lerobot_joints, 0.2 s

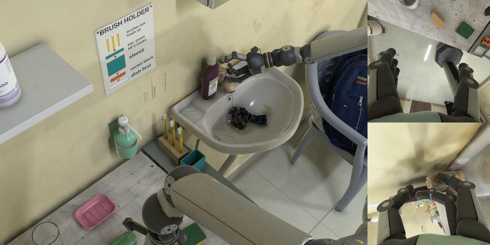R joints 78 64 -119 79 21 13 -92, 721 -376 187, 82 48 -32, -28 -16 -95, 8, tips 0 -42 145, 23 24 147, 0 -16 121, -23 23 145. L joints -19 133 9 109 -62 33 -142, 458 445 340, 0 0 -100, 0 -100 0, 126, tips 0 76 145, 23 -74 147, 0 -74 147, -23 -74 147. Torso joints 860. Base. Camera 233 755 1259, 34 -57 -75, -85 -53 1
{"right_j1.pos": 78.2, "right_j2.pos": 63.8, "right_j3.pos": -118.6, "right_j4.pos": 78.8, "right_j5.pos": 20.8, "right_j6.pos": 13.0, "right_j7.pos": -92.3, "right_grip.pos": 7, "right_thumb_x.pos": 0.0, "right_thumb_y.pos": -42.3, "right_thumb_z.pos": 145.1, "right_index_x.pos": 23.0, "right_index_y.pos": 23.7, "right_index_z.pos": 146.8, "right_middle_x.pos": 0.0, "right_middle_y.pos": -16.1, "right_middle_z.pos": 121.0, "right_ring_x.pos": -23.0, "right_ring_y.pos": 23.0, "right_ring_z.pos": 145.0, "left_j1.pos": -18.8, "left_j2.pos": 132.9, "left_j3.pos": 9.4, "left_j4.pos": 108.5, "left_j5.pos": -61.6, "left_j6.pos": 33.2, "left_j7.pos": -141.9, "left_grip.pos": 100, "left_thumb_x.pos": 0.0, "left_thumb_y.pos": 75.7, "left_thumb_z.pos": 144.9, "left_index_x.pos": 23.0, "left_index_y.pos": -74.1, "left_index_z.pos": 146.5, "left_middle_x.pos": 0.0, "left_middle_y.pos": -74.1, "left_middle_z.pos": 146.5, "left_ring_x.pos": -23.0, "left_ring_y.pos": -74.1, "left_ring_z.pos": 146.5, "t1.pos": 859.5, "forward.pos": 0.0, "left.pos": 0.0, "turn_left.pos": 0.0}

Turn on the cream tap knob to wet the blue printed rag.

{"right_j1.pos": 77.1, "right_j2.pos": 61.5, "right_j3.pos": -118.0, "right_j4.pos": 74.5, "right_j5.pos": 22.3, "right_j6.pos": 17.2, "right_j7.pos": -91.8, "right_grip.pos": 7, "right_thumb_x.pos": 0.0, "right_thumb_y.pos": -42.7, "right_thumb_z.pos": 145.1, "right_index_x.pos": 23.0, "right_index_y.pos": 18.1, "right_index_z.pos": 146.1, "right_middle_x.pos": 0.0, "right_middle_y.pos": -16.1, "right_middle_z.pos": 120.8, "right_ring_x.pos": -23.0, "right_ring_y.pos": 29.6, "right_ring_z.pos": 145.8, "left_j1.pos": -19.3, "left_j2.pos": 133.1, "left_j3.pos": 9.6, "left_j4.pos": 108.1, "left_j5.pos": -61.5, "left_j6.pos": 33.3, "left_j7.pos": -142.0, "left_grip.pos": 100, "left_thumb_x.pos": 0.0, "left_thumb_y.pos": 75.7, "left_thumb_z.pos": 144.9, "left_index_x.pos": 23.0, "left_index_y.pos": -74.1, "left_index_z.pos": 146.5, "left_middle_x.pos": 0.0, "left_middle_y.pos": -74.1, "left_middle_z.pos": 146.5, "left_ring_x.pos": -23.0, "left_ring_y.pos": -74.1, "left_ring_z.pos": 146.5, "t1.pos": 859.4, "forward.pos": 0.0, "left.pos": 0.0, "turn_left.pos": 0.0}
